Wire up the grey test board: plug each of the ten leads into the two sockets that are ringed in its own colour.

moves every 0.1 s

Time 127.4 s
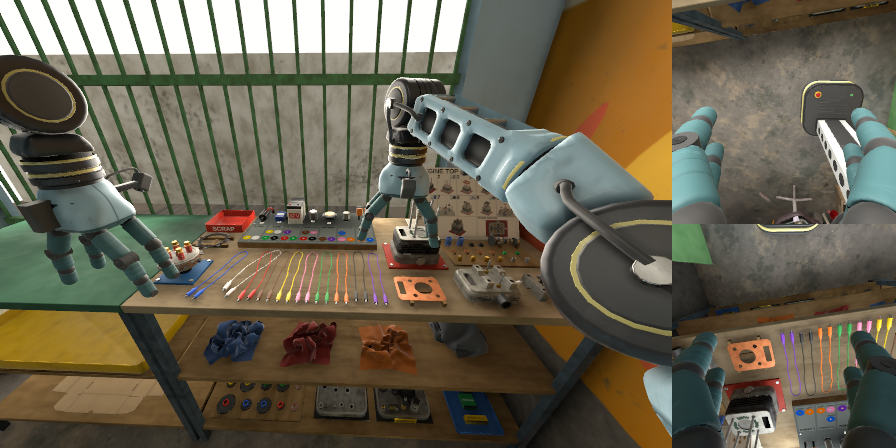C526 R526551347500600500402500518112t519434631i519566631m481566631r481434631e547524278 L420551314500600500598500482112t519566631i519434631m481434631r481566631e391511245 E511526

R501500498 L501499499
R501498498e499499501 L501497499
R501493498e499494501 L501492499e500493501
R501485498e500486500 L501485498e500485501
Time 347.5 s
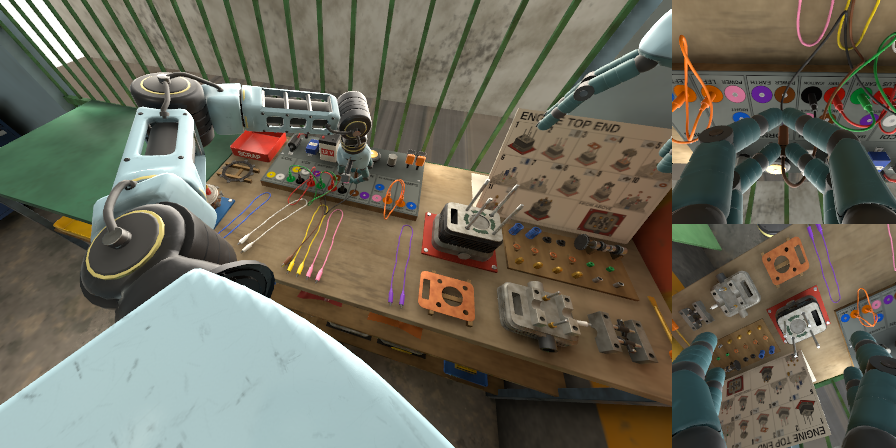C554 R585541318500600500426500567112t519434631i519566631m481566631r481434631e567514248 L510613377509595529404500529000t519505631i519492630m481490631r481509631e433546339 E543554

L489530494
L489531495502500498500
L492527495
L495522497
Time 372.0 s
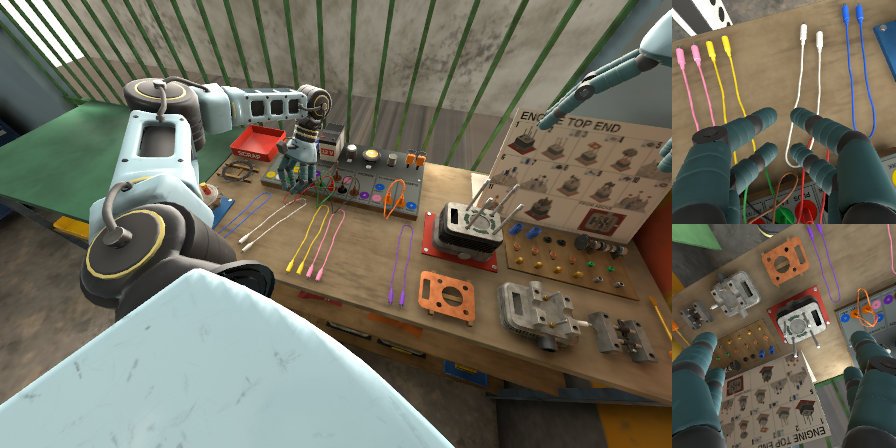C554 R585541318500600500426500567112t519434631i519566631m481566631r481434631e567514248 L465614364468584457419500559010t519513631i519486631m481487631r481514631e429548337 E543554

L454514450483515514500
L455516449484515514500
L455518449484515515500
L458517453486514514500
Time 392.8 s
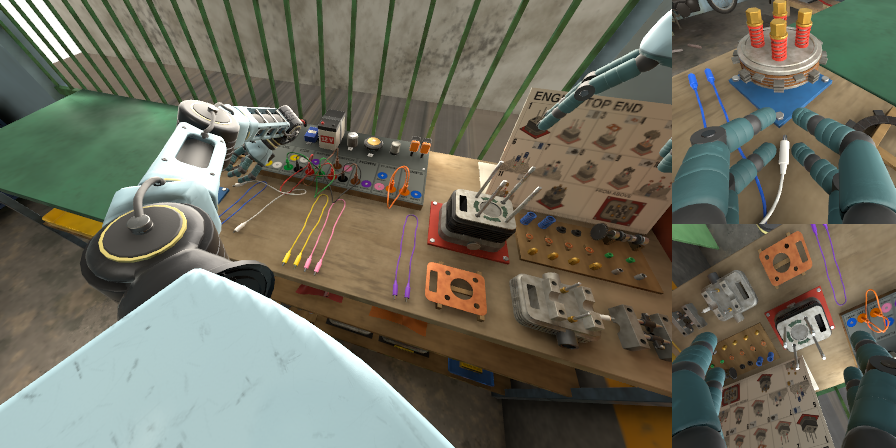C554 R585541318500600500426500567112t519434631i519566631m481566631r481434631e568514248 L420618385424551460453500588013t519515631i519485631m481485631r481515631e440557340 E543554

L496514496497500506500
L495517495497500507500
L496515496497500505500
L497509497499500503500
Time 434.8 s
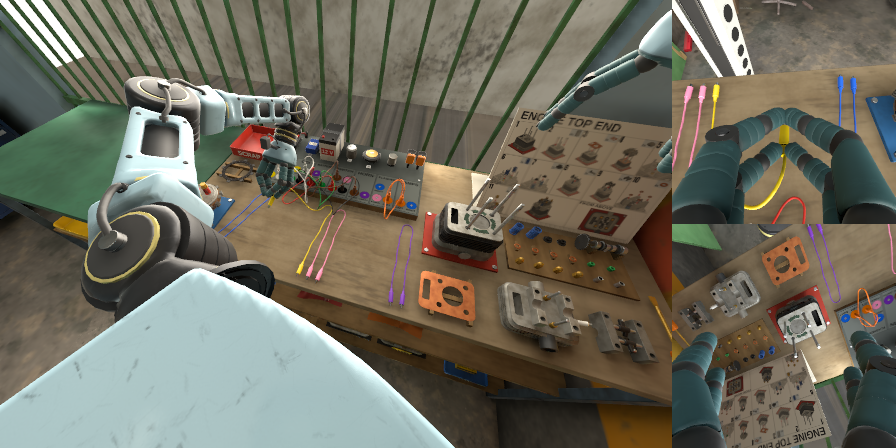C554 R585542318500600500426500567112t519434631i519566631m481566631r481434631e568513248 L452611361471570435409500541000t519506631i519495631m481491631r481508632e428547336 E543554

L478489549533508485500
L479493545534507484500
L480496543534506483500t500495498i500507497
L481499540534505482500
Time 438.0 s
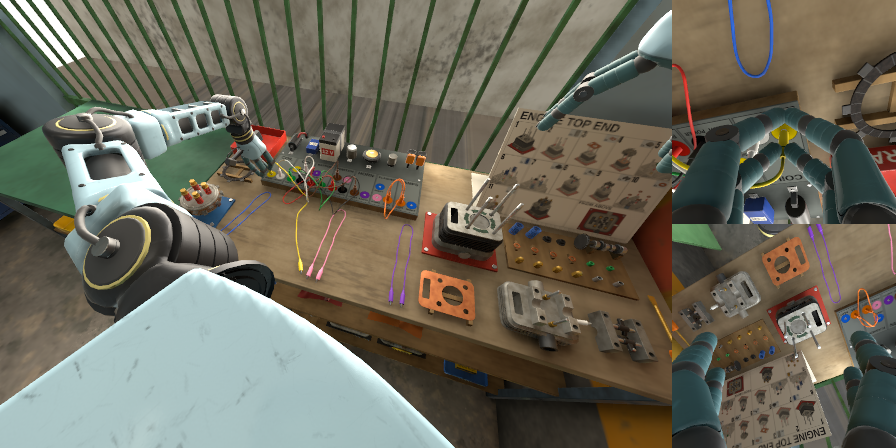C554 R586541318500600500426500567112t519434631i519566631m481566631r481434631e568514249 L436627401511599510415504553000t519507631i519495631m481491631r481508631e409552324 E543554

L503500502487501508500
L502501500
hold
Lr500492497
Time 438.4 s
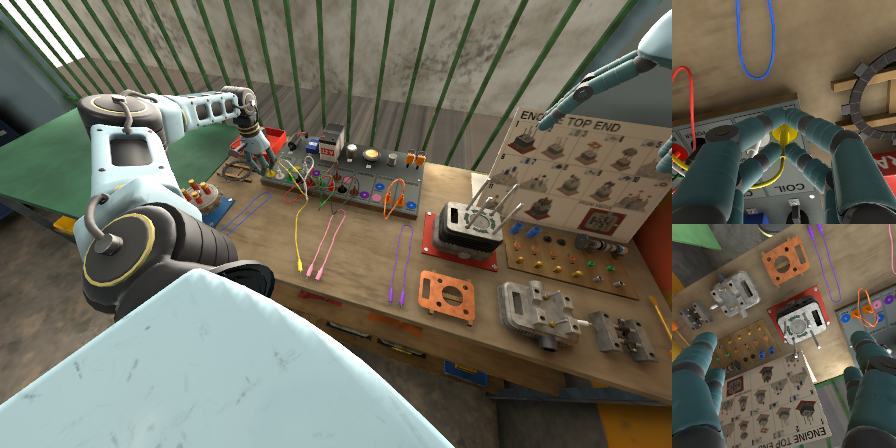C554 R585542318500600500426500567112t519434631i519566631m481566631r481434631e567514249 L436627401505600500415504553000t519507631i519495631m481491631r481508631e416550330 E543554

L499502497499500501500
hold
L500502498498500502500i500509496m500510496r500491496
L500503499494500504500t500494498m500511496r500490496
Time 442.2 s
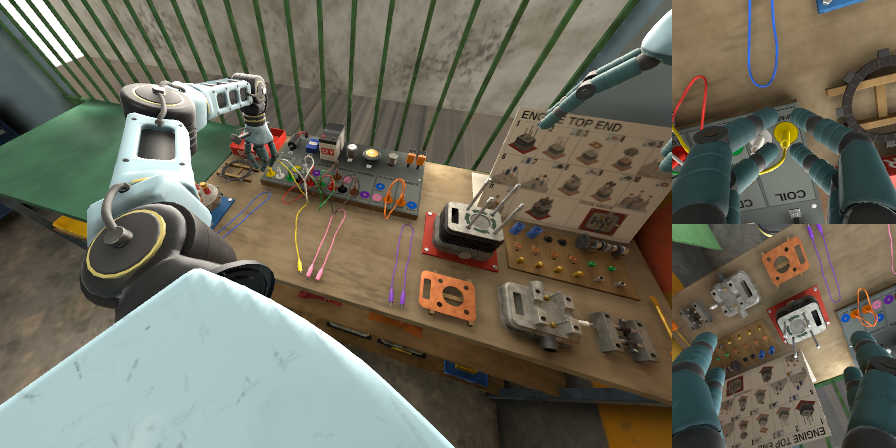C554 R585541318500600500426500567112t519434631i519566631m481566631r481434631e567514248 L437622401495599484415504553010t519513631i519487631m481487631r481513631e427549336 E543554

L512464472496494507500
L520468457491490510500
L525479446487487510500
L528491440484485509500
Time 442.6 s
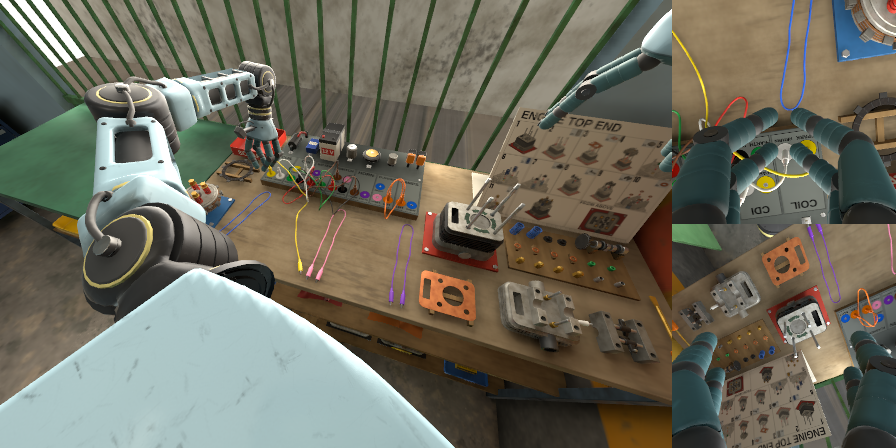C554 R586541318500600500426500567112t519434631i519566631m481566631r481434631e567514249 L444612387487596473409500542010t519513631i519487631m481487631r481513631e421547332 E543554

L529498437482484508500
L529502437481484507500
L528505436480484506500
L528508437480483505500
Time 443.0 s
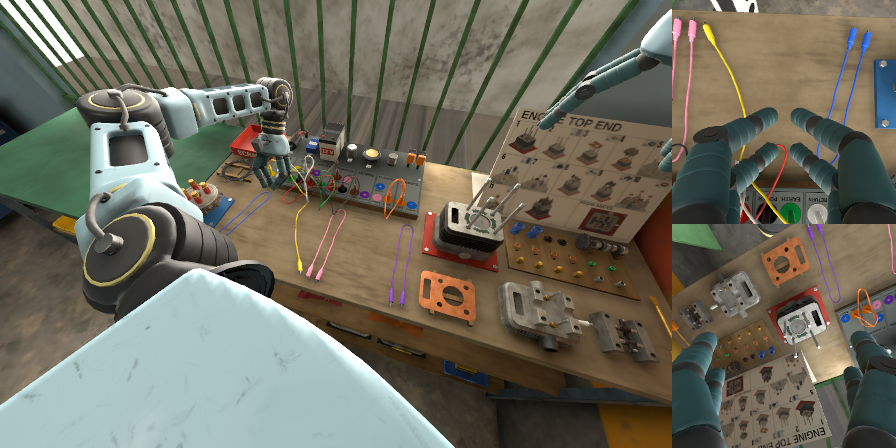C554 R585541318500600500426500567112t519434631i519566631m481566631r481434631e567514249 L452612369486588455404499528010t519513631i519487631m481487631r481513631e418548330 E543554

L528511437479483504500
L528513437479483502500
L528515437479483501500
L527517437480483500500
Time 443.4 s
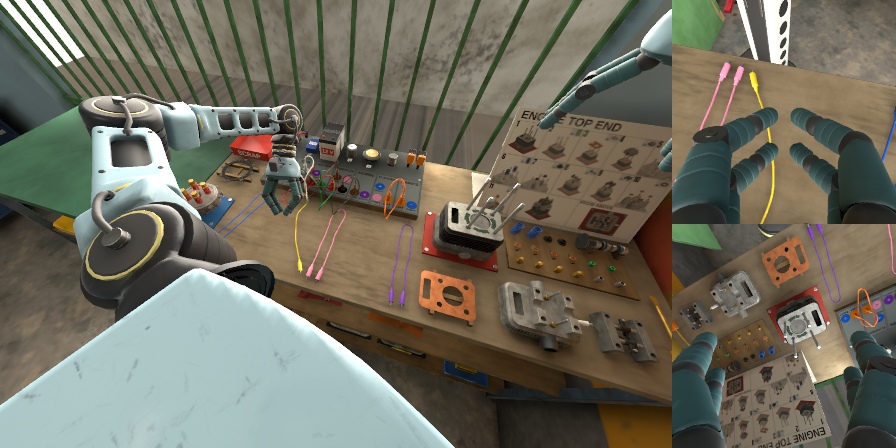C554 R585541318500600500426500567112t519434631i519566631m481566631r481434631e567514249 L462617348494575435400499509010t519513631i519487631m481487631r481513631e417550330 E543554

L526518438480483500500
L523517444482485499500
L520514453485487499500
L513509468490491499500
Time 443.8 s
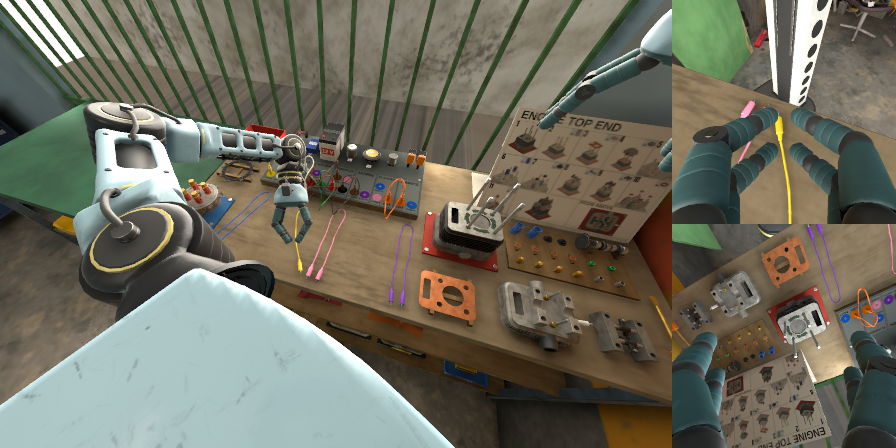C554 R585541318500600500426500567112t519434631i519566631m481566631r481434631e567514249 L471622328507559420400499491010t519513631i519487631m481487631r481513631e415552329 E543554

hold
hold
hold
hold
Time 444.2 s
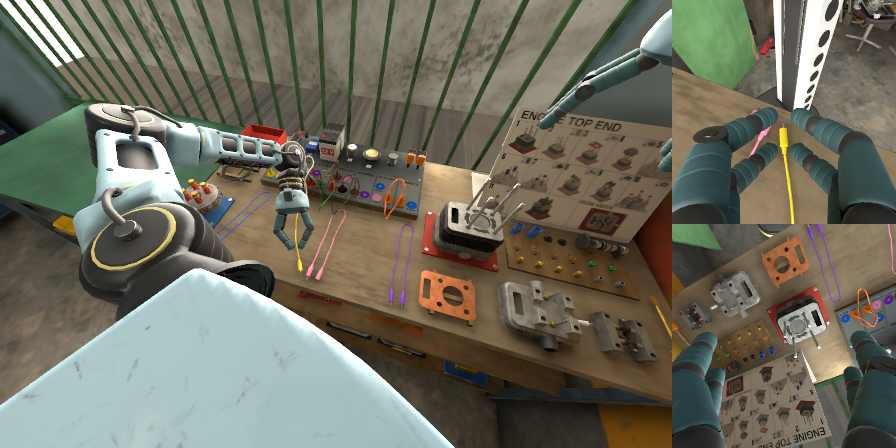C554 R585541318500600500426500567112t519434631i519566631m481566631r481434631e567514249 L472623325510556418401500488010t519513631i519487631m481487631r481513631e415553329 E543554

L500515496493498499500
L499529493485496498500
L499536492479496497500
L499532494478498497500
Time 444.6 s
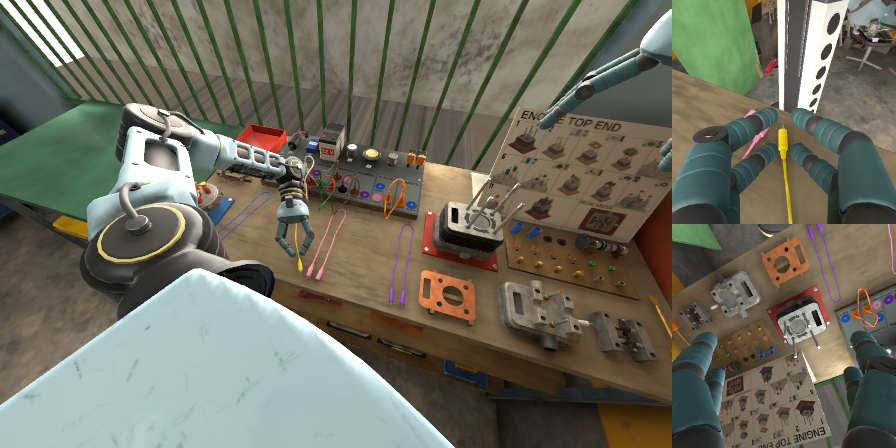C554 R585541318500600500426500567112t519434631i519566631m481566631r481434631e567514249 L471631324514541410401499485010t519513631i519487631m481487631r481513631e422555333 E543554

L500522495482499497500
L501514496487500498500
L501507496493499498500
L500503497497500499500
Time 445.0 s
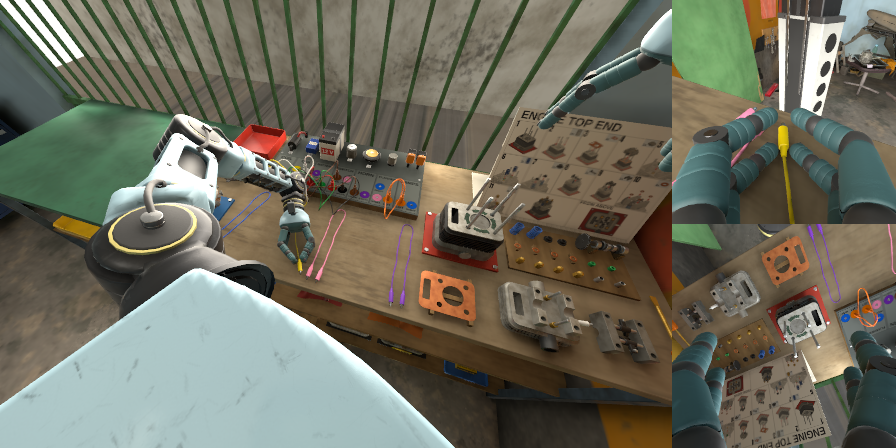C554 R585541318500600500426500567112t519434631i519566631m481566631r481434631e567514248 L472636322515526405401500484010t519513631i519487631m481487631r481513631e432562337 E543554

hold
Lt500496500i500505500m500504500r500496500
hold
Lt500496500i500505500m500505500r500496500
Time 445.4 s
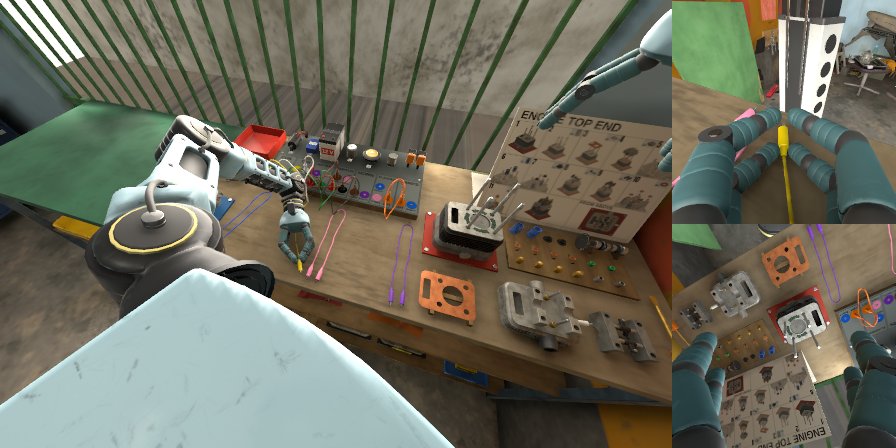C554 R585541318500600500426500567112t519434631i519566631m481566631r481434631e567514249 L472636323515526405401500484003t519510631i519491631m481489631r481511631e432563337 E543554

Lt500496500i500505500m500505500r500495500
L500500499t500496500i500505500m500506500r500495500
Lt500496500m500501499r500499499
Lt500498499i500504498m500506497r500495497
L500501498i500505497m500506497r500494497
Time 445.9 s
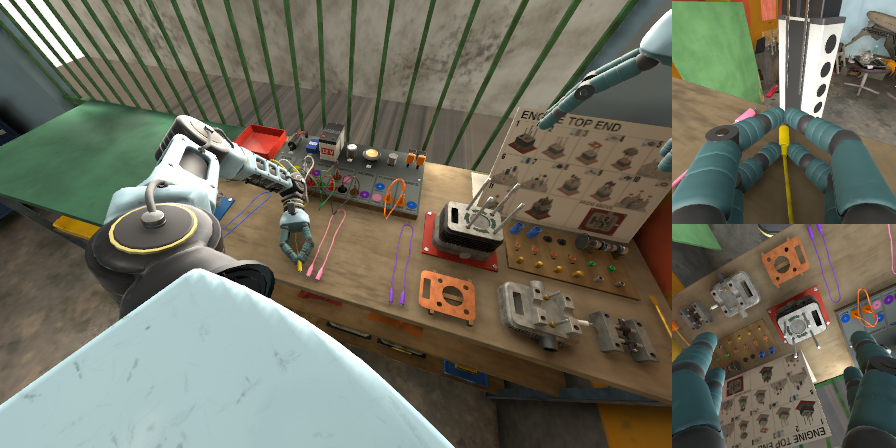C554 R585541318500600500426500567112t519434631i519566631m481566631r481434631e567514249 L472636323515526405401500484000t519507631i519493632m481490632r481511632e432563337 E543554

L500502499t500497498i500506497m500508497r500492497
Lr500493498
hold
Lt500497499
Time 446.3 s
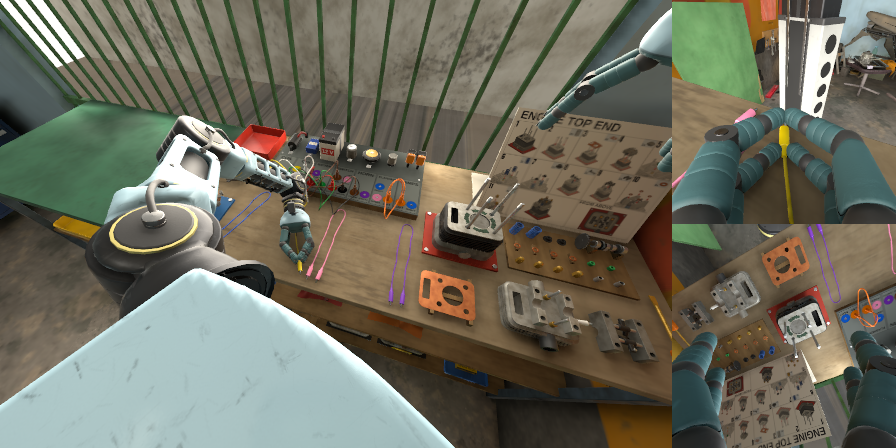C554 R585541318500600500426500567112t519434631i519566631m481566631r481434631e567514249 L472636323515526405401500485000t519507631i519494631m481491631r481510631e433563337 E543554

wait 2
L499500498t500498499i500504498m500506498
L499499498t500497500i500502500m500501500r500499500
L500498498t500498499i500504498m500506498r500495498
L500499498r500494498
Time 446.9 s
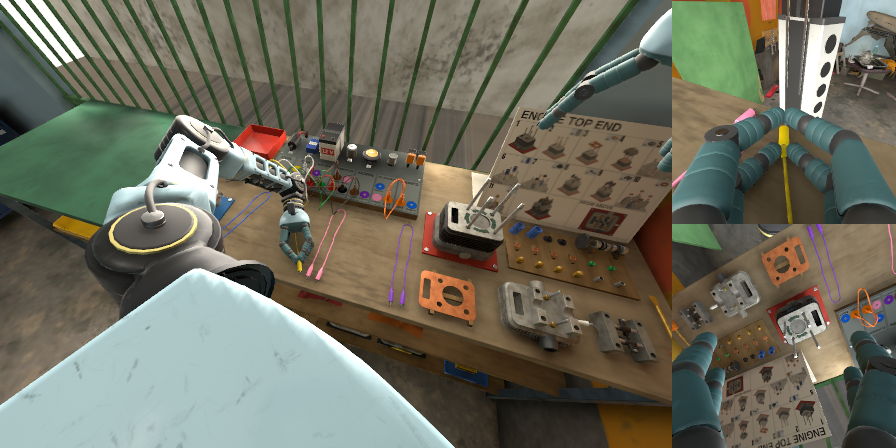C554 R585541318500600500426500567112t519434631i519566631m481566631r481434631e567514249 L472636322515526405401500484000t519507631i519494631m481490632r481510631e432563337 E543554

L500500498
L500501499
L500502499
hold
hold
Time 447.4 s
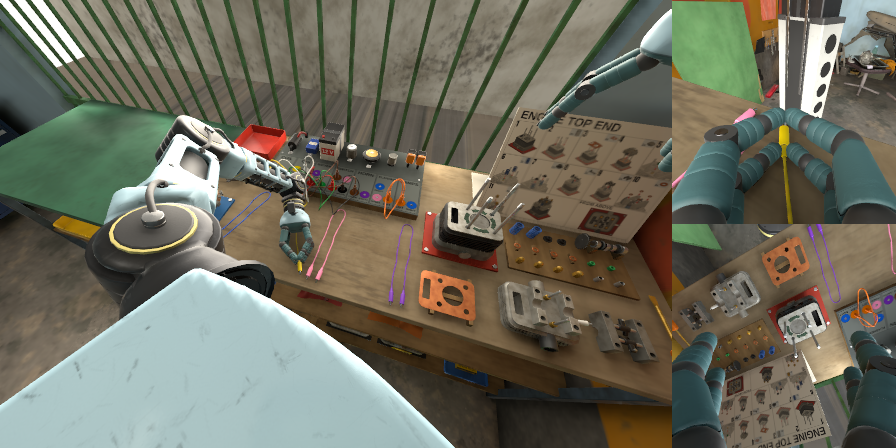C554 R585541318500600500426500567112t519434631i519566631m481566631r481434631e567514249 L472636323515526405401500485000t519507631i519494631m481491632r481510631e432563337 E543554

Lt500498499
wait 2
L500499499t500499500i500503499m500505498r500495498
L500497499t500502500i500498500m500501499r500499499
Lt500506500i500493500m500497499r500503499
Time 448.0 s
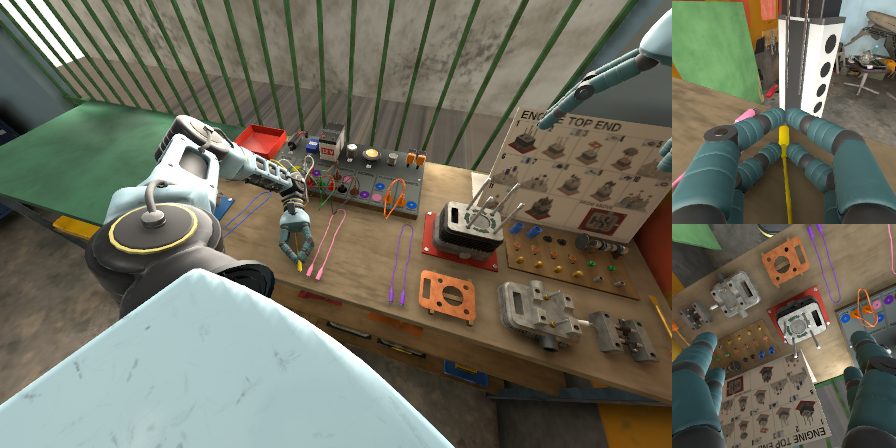C554 R585541318500600500426500567112t519434631i519566631m481566631r481434631e567514249 L472636323515526405401500485000t519509631i519493631m481490632r481510631e432563337 E543554

Lt500507500i500491500m500496499r500504499
Lm500496500r500504500
Lt500502500i500496500r500502500
Li500499500m500499500
Lt500499500
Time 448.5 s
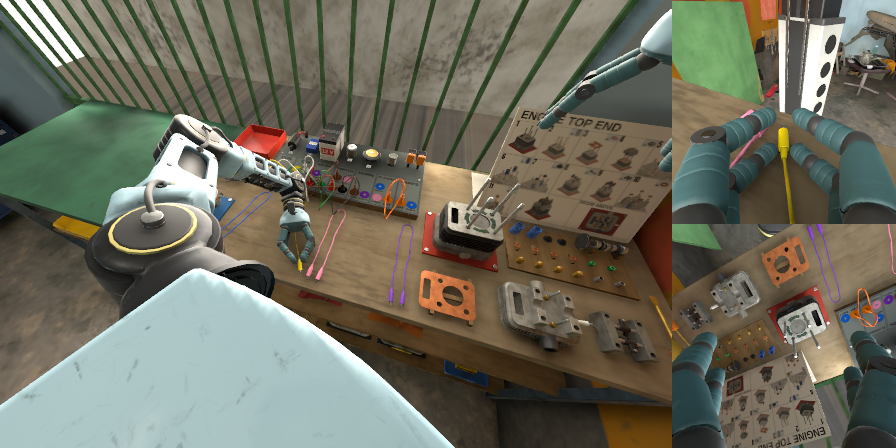C554 R585541318500600500426500567112t519434631i519566631m481566631r481434631e567514249 L472636323515526405401500485012t519514631i519486631m481486631r481514631e432562337 E543554

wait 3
L500500499t500496500i500504500m500505500r500496500
hold
Lt500496500i500505500r500496500
Lt500496500i500505500m500505500r500496500
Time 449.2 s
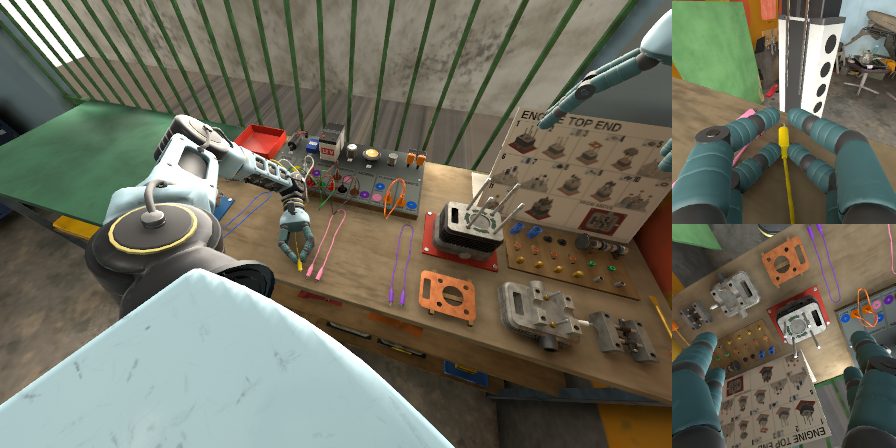C554 R585541318500600500426500567112t519434631i519566631m481566631r481434631e567514249 L472636323515526405401500484005t519510631i519489631m481490631r481511631e432563337 E543554

Lt500496500i500505500m500501500r500501500
Lt500496500i500505500m500499500r500501500
Lt500499500i500502499m500504499r500497499
Lt500497498i500506497m500509497r500491497
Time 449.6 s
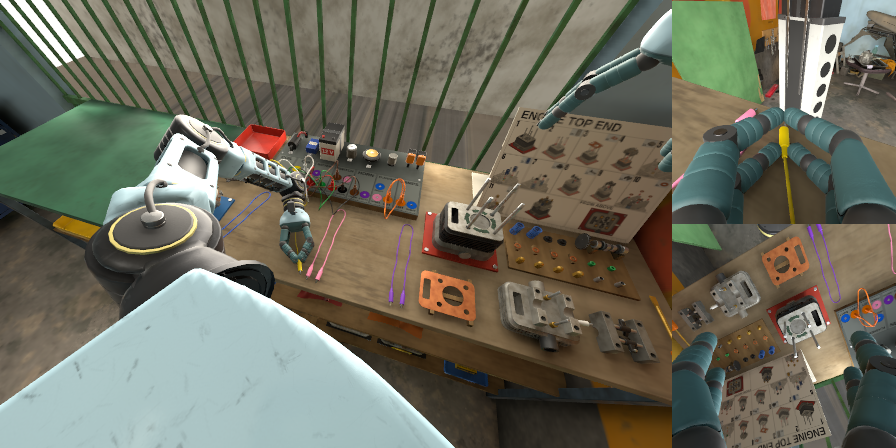C554 R585541318500600500426500567112t519434631i519566631m481566631r481434631e567514249 L472636323515526405401500485000t519507631i519493631m481490631r481511631e432563337 E543554

Lt500498499i500504498m500507498r500494498
Li500503498
Lt500499499
hold
hold
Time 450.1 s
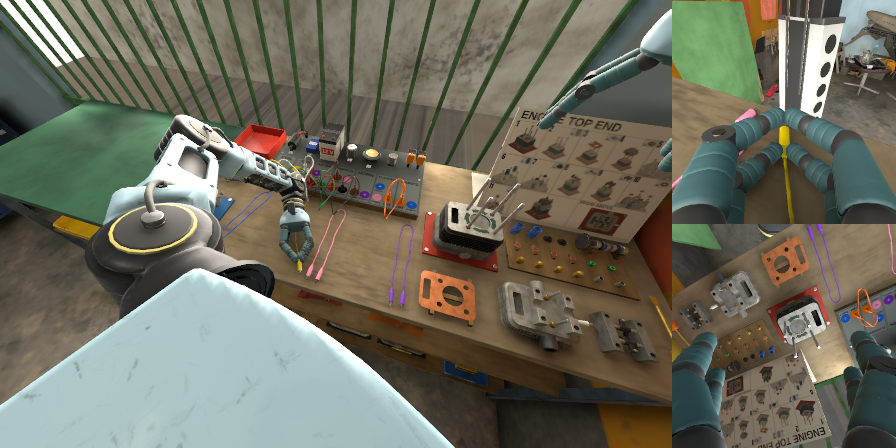C554 R585541318500600500426500567112t519434631i519566631m481566631r481434631e567514249 L472636323515526405401500484000t519507630i519494630m481492632r481510631e432563337 E543554

Li500502499m500505497
Lt500502500i500499500m500501498r500499499
Lt500505501i500495501m500497500r500502500
Lt500505501i500494501m500496500r500503500
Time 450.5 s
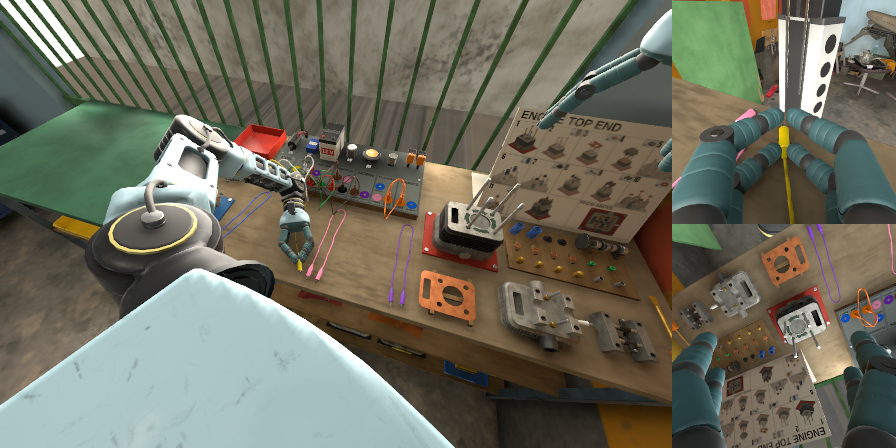C554 R585541318500600500426500567112t519434631i519566631m481566631r481434631e567514249 L472636323515526405401500485003t519510631i519491631m481490631r481511631e432563337 E543554

Lm500496500r500503500
Lt500502500
Lm500499500r500501500
L500499499
L499499500t500495500i500505500m500505500r500496500
hold
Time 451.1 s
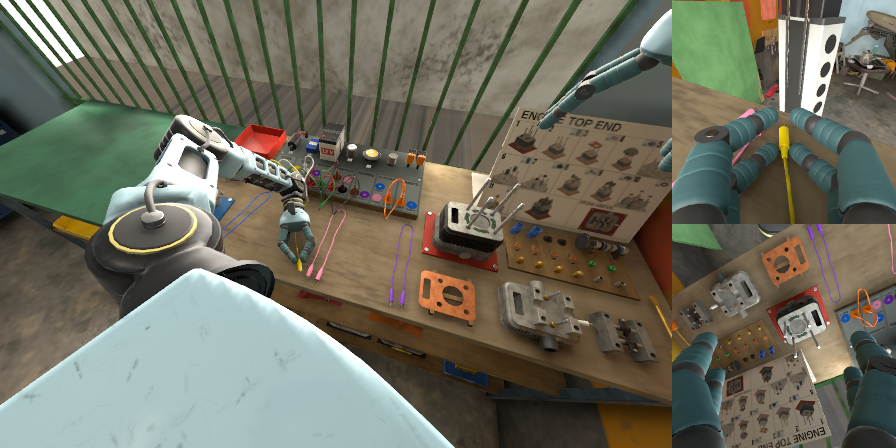C554 R585541318500600500426500567112t519434631i519566631m481566631r481434631e567514249 L472636323515526405401500485007t519512631i519488631m481488631r481512631e432563337 E543554

L500500499t500495500i500505500m500505500r500496500
Lt500495500i500505500m500505500r500495500
Lt500499499i500502499m500502499r500498499
Lt500497498i500507497m500507497r500493497
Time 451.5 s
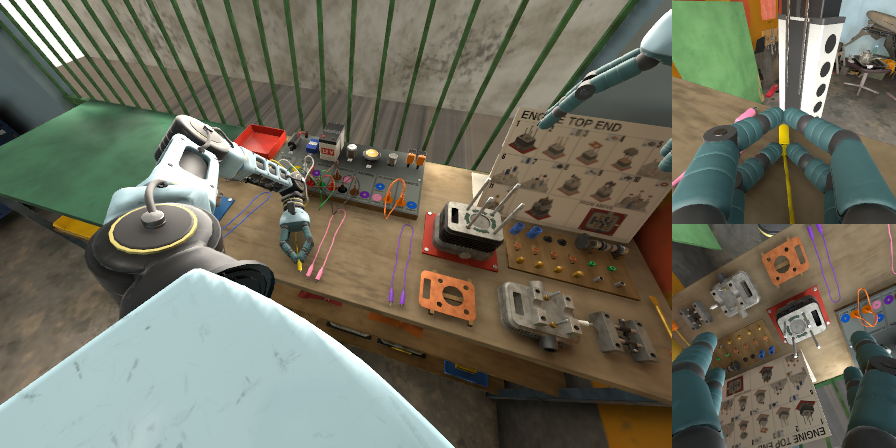C554 R585541318500600500426500567112t519434631i519566631m481566631r481434631e567514249 L472636323515526405401500485000t519507631i519493632m481491632r481510632e432563337 E543554

Lt500498498i500505497m500506497r500494497
Lm500505498r500495498
L500499499t500495498i500508496m500509496r500491496
Lt500492497i500512494m500513494r500487494
hold
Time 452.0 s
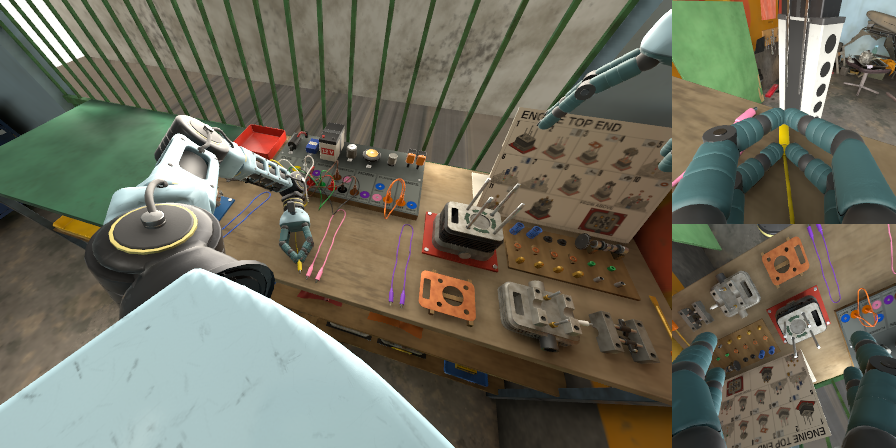C554 R585541318500600500426500567112t519434631i519566631m481566631r481434631e567514249 L472636323515526405401500485000t519506630i519494630m481492631r481509631e432563337 E543554

L500500499
L500501499
hold
L500501498
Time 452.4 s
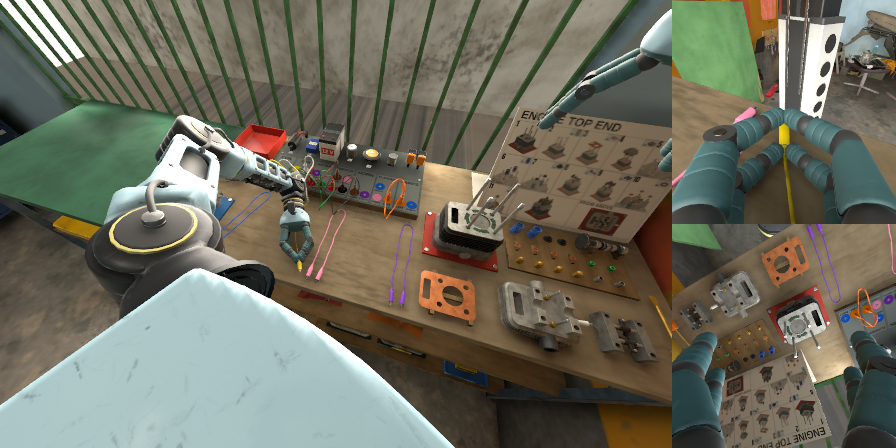C554 R585541318500600500426500567112t519434631i519566631m481566631r481434631e567514249 L472636323515526405401500485000t519506630i519494630m481492631r481509631e432563337 E543554

hold
hold
L500493498t500494497i500510495m500511495r500489495
L500483500501500500500t500495498i500509496m500510496r500490496
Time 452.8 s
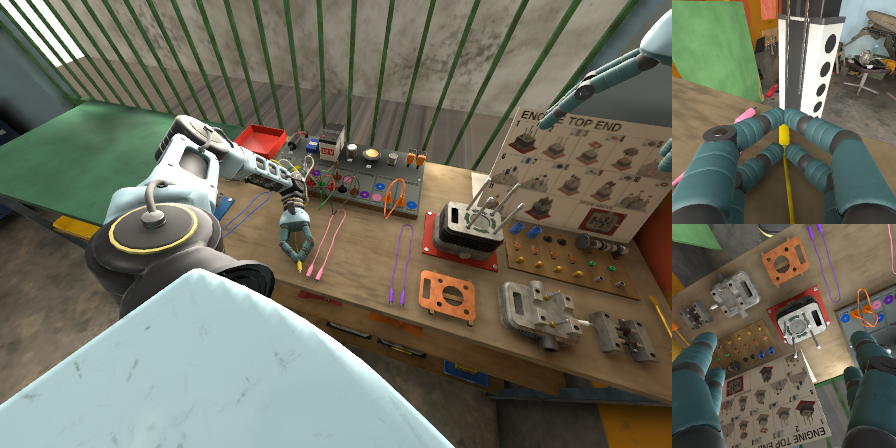C554 R585541318500600500426500567112t519434631i519566631m481566631r481434631e567514249 L472635323515526405401500484000t519506630i519494630m481492631r481509631e432563337 E543554

L499469511507502501500t500496498i500508496m500509496r500491496
L497460525515504502500i500508497m500506497r500494497
L496459538523506503500i500507497r500495498
L495463547528508503500r500495498
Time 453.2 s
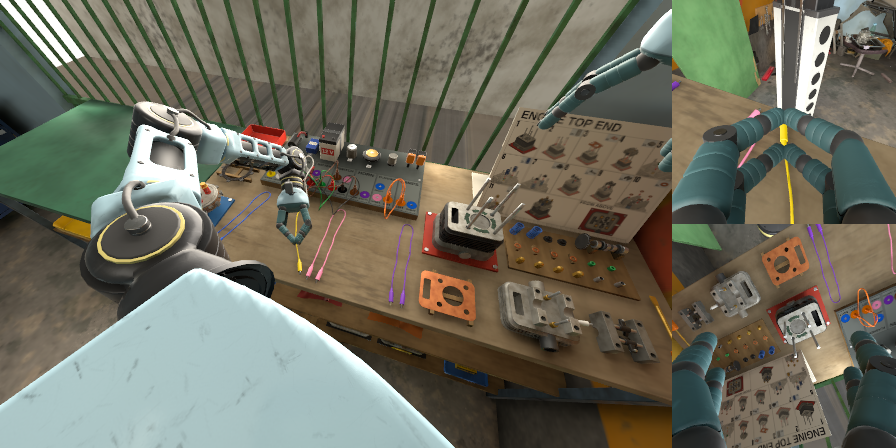C554 R585541318500600500426500567112t519434631i519566631m481566631r481434631e567514249 L471624332510543410401500489000t519506630i519494630m481495630r481506630e425556335 E543554

L494468551531509503500t500496499m500505498r500495498
L494471554533509502500t500499499i500503498m500502499r500499499
L493474555533510501500
L492477555534510500500t500499499m500502499
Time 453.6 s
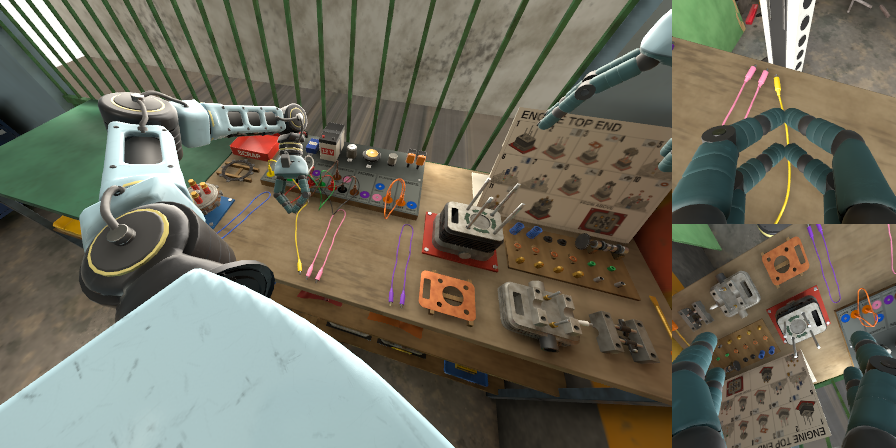C554 R585541318500600500426500567112t519434631i519566631m481566631r481434631e567514249 L468615351500573432400500500000t519507630i519494630m481494630r481508630e421550333 E543554

L492480556534510500500i500503499
L492483556535510499500
L492487557535510498500
L491491557535510497500t500498501i500502501m500501501r500498501
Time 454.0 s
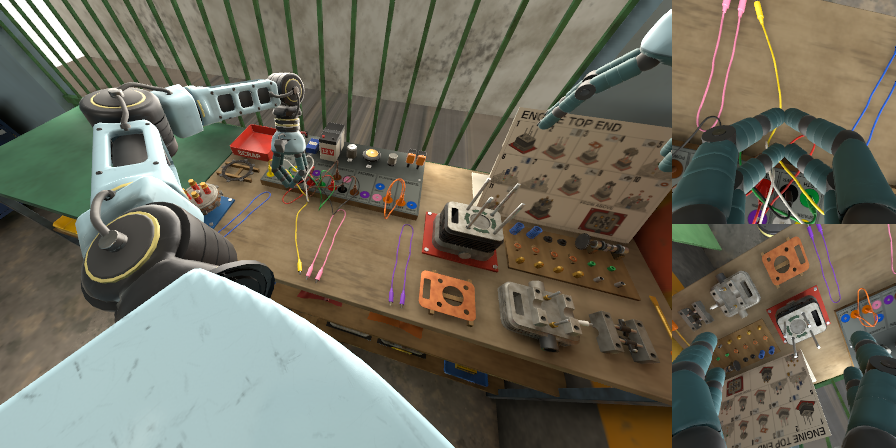C554 R585541318500600500426500567112t519434631i519566631m481566631r481434631e567514249 L465610371496594466401500511000t519507630i519493630m481494630r481508630e419548331 E543554

L491494558534510496500
L490497558534510495500m500502501
L491500558534510494500t500498499i500504498m500503499r500497499
L490502557533510493500t500496498i500507497m500506497r500494498
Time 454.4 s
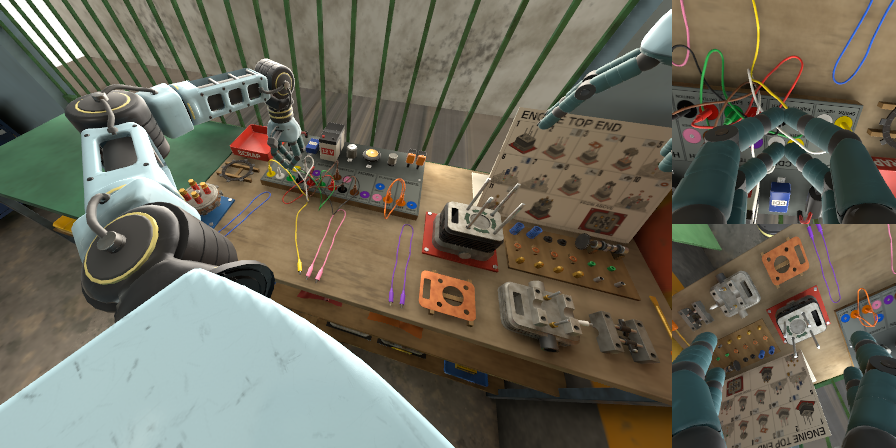C554 R585541318500600500426500567112t519434631i519566631m481566631r481434631e567514249 L462610392501600504402500521000t519506631i519493632m481494631r481507631e416548329 E543554

L492503550530509493500i500507497m500506497
L493502541524507494500
L496501526516505496500
Lr500495498
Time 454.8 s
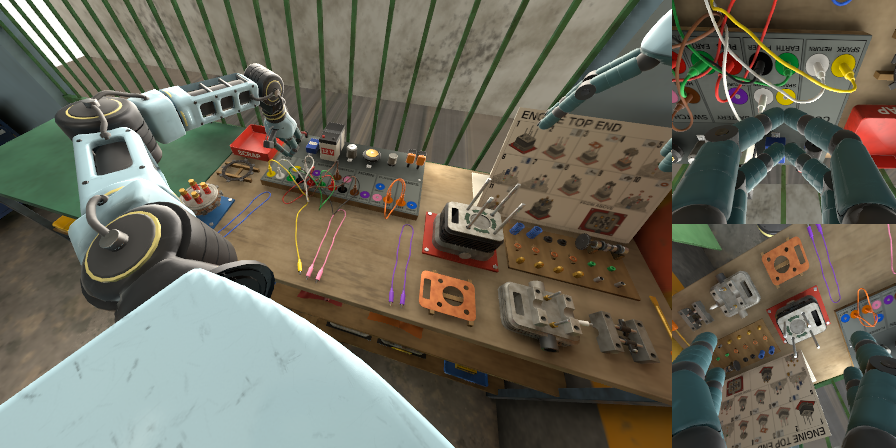C554 R585541318500600500426500567112t519434631i519566631m481566631r481434631e567514248 L460610405508596527404500528000t519506631i519494631m481494631r481507631e413549327 E543554

L499500503
Li500506498
L500500498t500497499
Lm500505498r500496498
Li500505498
L501500495499499500500t500497498i500505497
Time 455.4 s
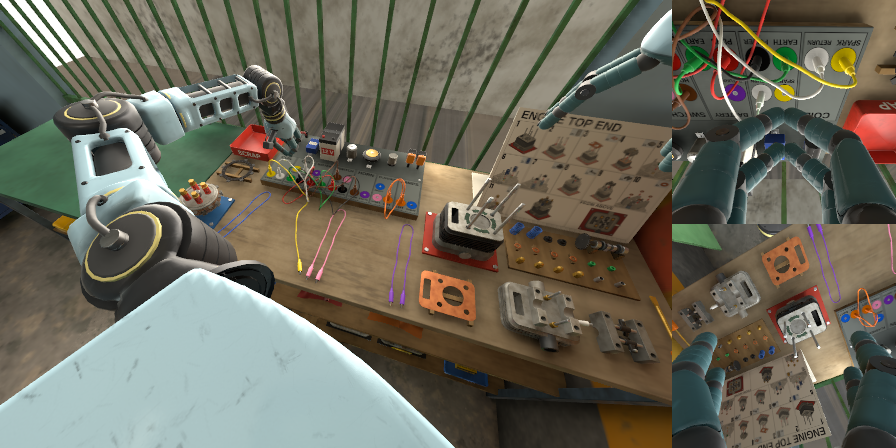C554 R585541318500600500426500567112t519434631i519566631m481566631r481434631e567514249 L460610406509595530404500529000t519506631i519494632m481494631r481507631e412550326 E543554

L503500478491497502500t500500499i500501498m500501499r500498499
L506501459483494505500t500505499i500496499m500496499r500503499
L509501443476492507500t500508500i500492500m500492500r500506500
L510502437473491507500r500506500
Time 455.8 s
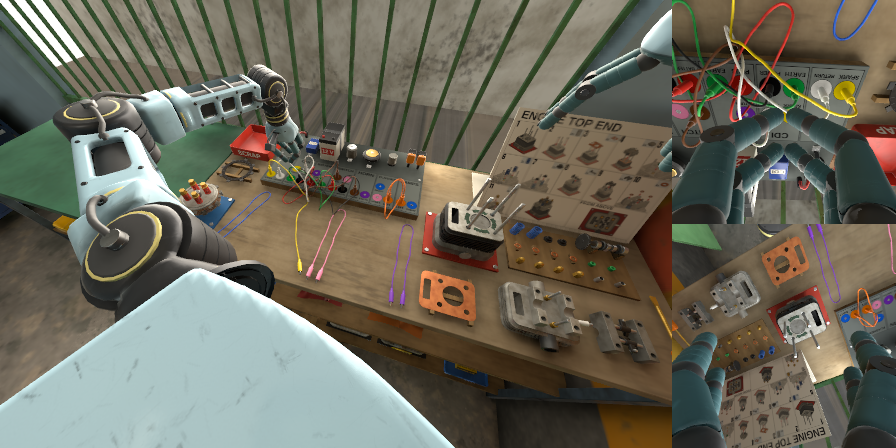C554 R585541318500600500426500567112t519434631i519566631m481566631r481434631e567514248 L461611398505598519403500525001t519509630i519492631m481492631r481508631e413549326 E543554

L510503436471491506500
L510504436470491505500t500501500i500498500
L510505436470491504500t500499500
L510507436470490504500
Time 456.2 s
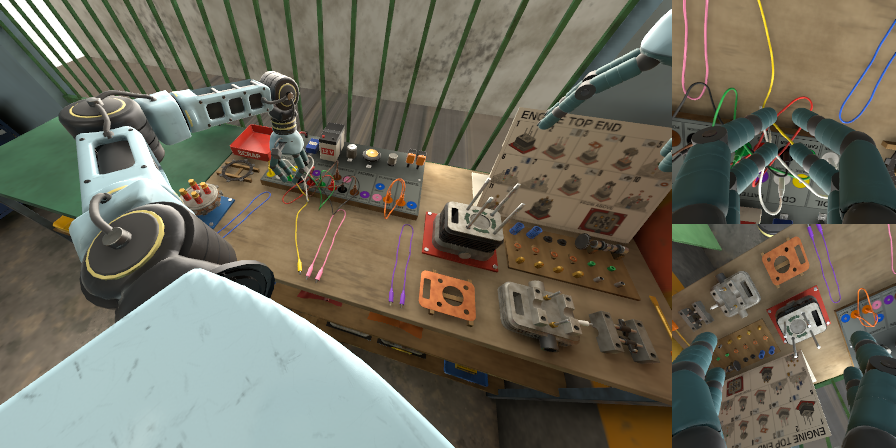C554 R585541318500600500426500567112t519434631i519566631m481566631r481434631e567514249 L464612377498599488401500515012t519515631i519486631m481486631r481513631e414549328 E543554

L509509436469490503500i500501500m500501500r500499500
L509511436469490502500t500499500
L509513437469491501500e503502503
L508514437469491500500e503502503
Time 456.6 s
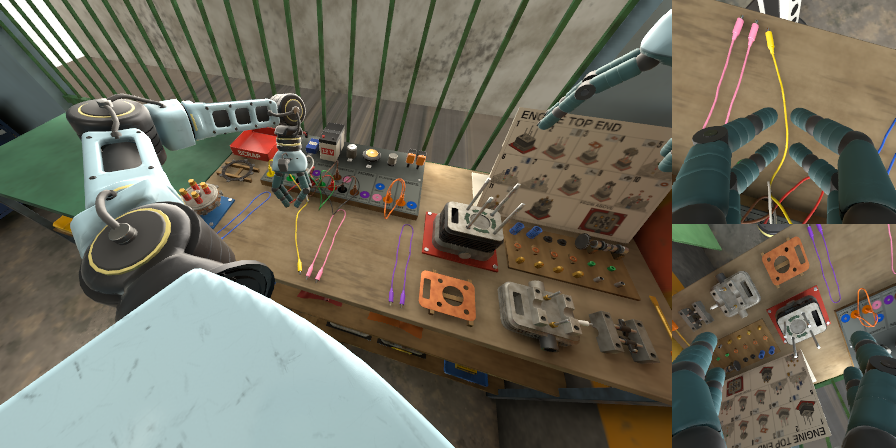C554 R585541318500600500426500567112t519434631i519566631m481566631r481434631e567514248 L468616353499587451400500502010t519513631i519487631m481487631r481513631e414550328 E543554

Re500501501 L508515437469491499500e503502503
L508516438470490499500
L507515445474491498500
L505513455478493498500
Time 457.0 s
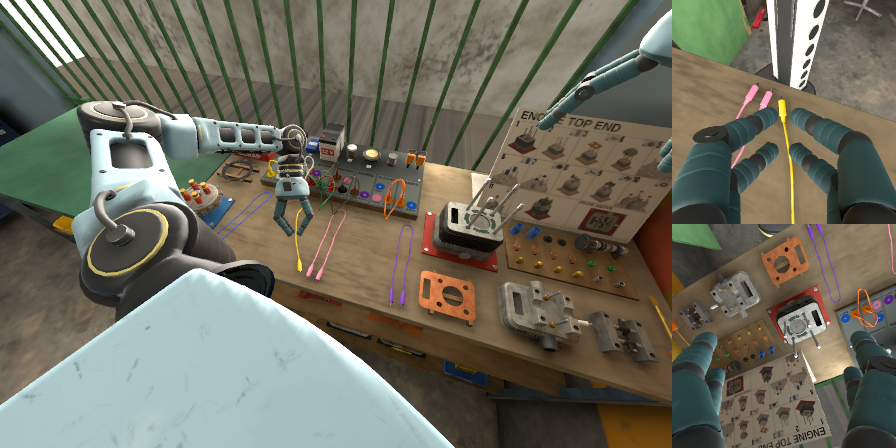C554 R585541318500600500426500567112t519434631i519566631m481566631r481434631e567514248 L471621332506566425400500492010t519513631i519487631m481487631r481513631e415552328 E543554

L503508471486495499500
hold
L501500494
hold
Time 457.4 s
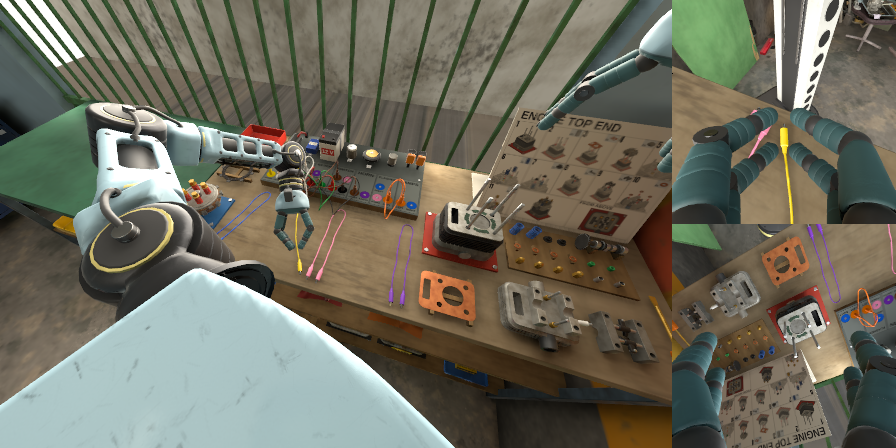C554 R585541318500600500426500567112t519434631i519566631m481566631r481434631e567514248 L472623325510556418401499488010t519513631i519487631m481487631r481513631e415552329 E543554

hold
hold
L499515497493499499500
L498528495485498498500
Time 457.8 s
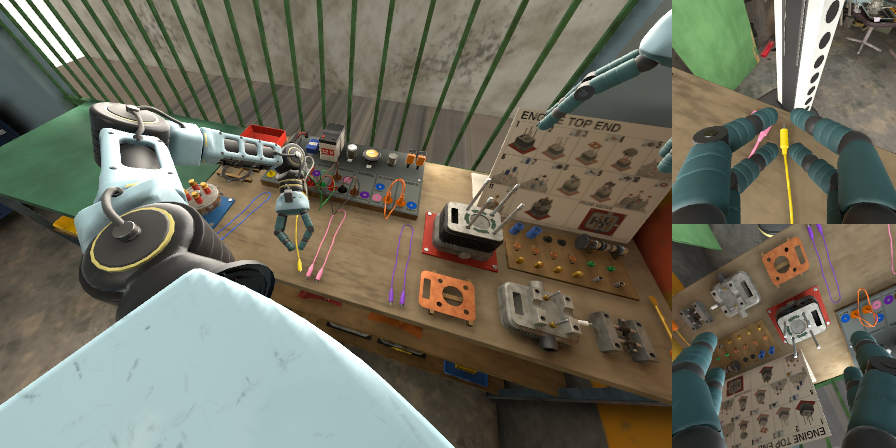C554 R585541318500600500426500567112t519434631i519566631m481566631r481434631e568514249 L472624325510555417401499487010t519513631i519487631m481487631r481513631e416553329 E543554

L499535494479498497500e540521522
L500531495478499497500e542527519
L500523495482500497500
L500515495487500498500
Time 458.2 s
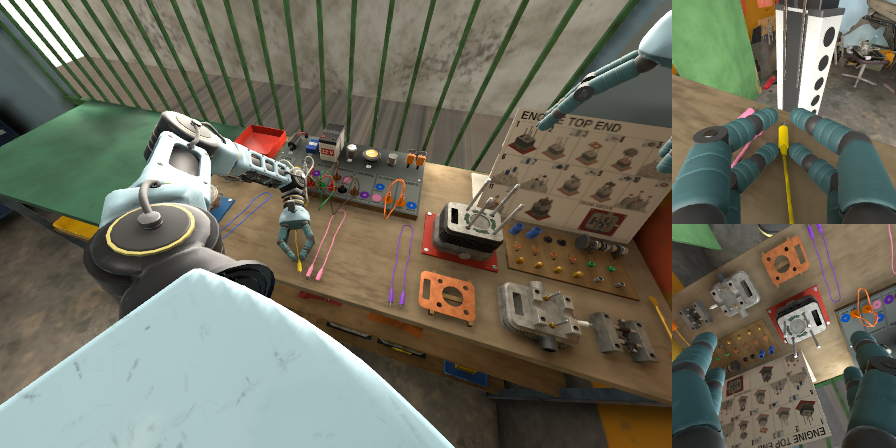C554 R585541318500600500426500567112t519434631i519566631m481566631r481434631e567514248 L471635323513530406401499486010t519513631i519487631m481487631r481513631e429560336 E543554

L500507496493500498500
hold
L500500498499500500500
Lt500496500i500505500m500505500r500495500
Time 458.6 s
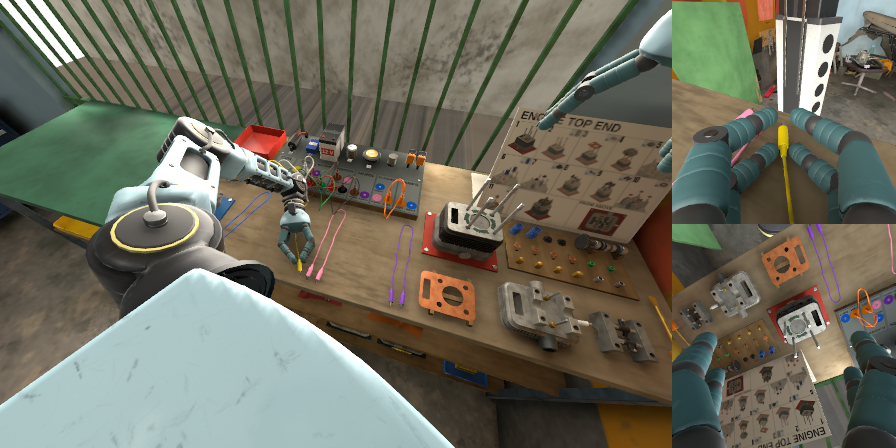C554 R585541318500600500426500567112t519434631i519566631m481566631r481434631e568514248 L471636323513526404401500486009t519513631i519487631m481487631r481512631e433563337 E543554

hold
Lt500496500i500505500m500505500r500495500
Lt500496500i500505500m500501500r500500499
Lt500496500i500505500r500500499
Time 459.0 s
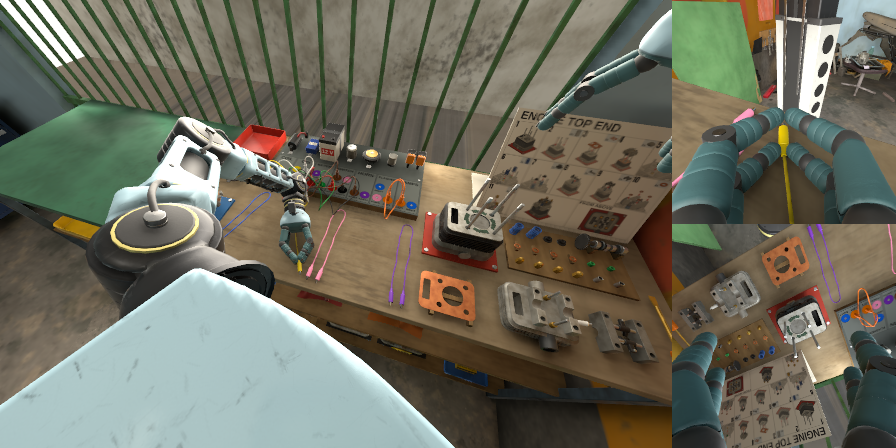C554 R585541318500600500426500567112t519434631i519566631m481566631r481434631e567514248 L471636323513526404401500486000t519507631i519493631m481490632r481510631e433564337 E543554

L500501499t500499500i500502499m500504498r500497499
L500502499t500497498i500506497m500509496r500491497
Lt500498498i500504497m500507497r500493498
hold
